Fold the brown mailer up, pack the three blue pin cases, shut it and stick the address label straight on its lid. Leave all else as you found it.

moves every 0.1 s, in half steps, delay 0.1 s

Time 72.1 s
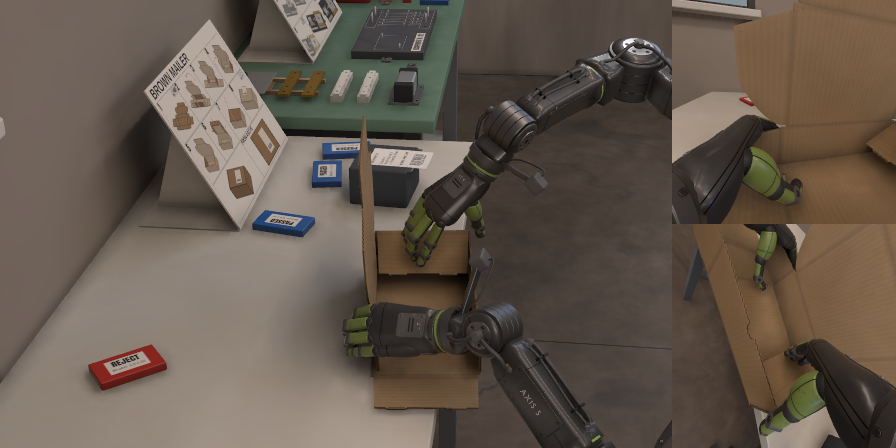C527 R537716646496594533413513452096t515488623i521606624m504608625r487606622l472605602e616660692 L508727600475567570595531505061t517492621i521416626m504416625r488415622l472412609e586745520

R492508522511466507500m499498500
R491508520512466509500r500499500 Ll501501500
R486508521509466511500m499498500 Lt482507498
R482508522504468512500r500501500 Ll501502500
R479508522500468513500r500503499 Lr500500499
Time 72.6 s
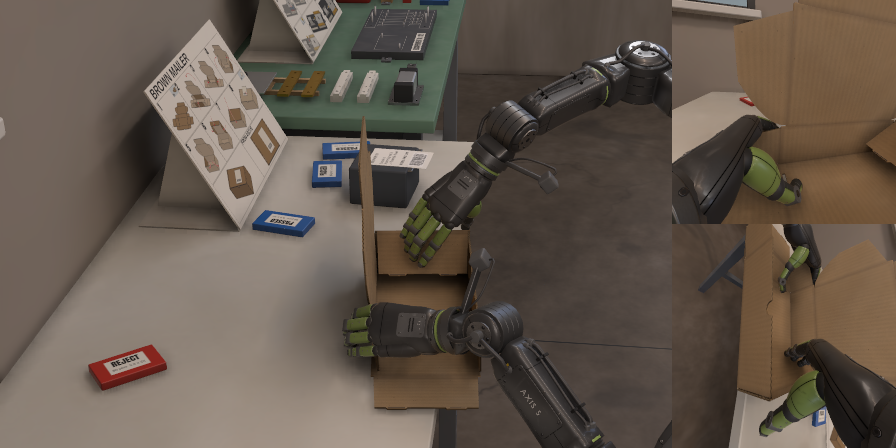C527 R535717651475590537433512427096t515488623i521606624m504607625r487603623l472605602e621663697 L508727600474567570595531505061t516492621i521416626m504416625r488415622l473413609e586745520

R475508520498466514500r500503499
R472508520498468517500 Ll501502501
R471508521496468518500
R469506519495468517500i499498501r501501500 Ll500501501
R468506518495468517500i499497501 Ll500498500
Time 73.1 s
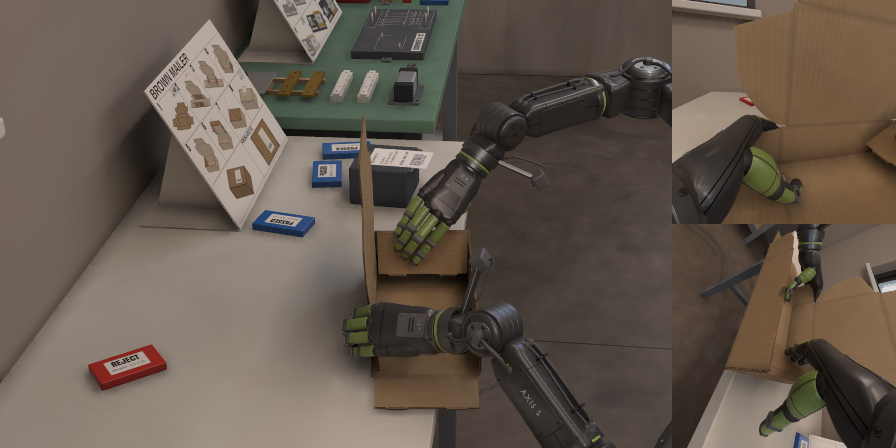C527 R529718655454585525455503411096t515488623i522608623m503606625r487606622l472605602e625672701 L508727600475567570595531505061t516492621i521416626m504416625r488415621l473415609e586745520

R467506516496466518500i499496501m501501500 Ll499498500
R467506516498466517500 Lr500500501
R466506514497468515500 Ll499499499
R467506513497470515500
R477506510499480511500
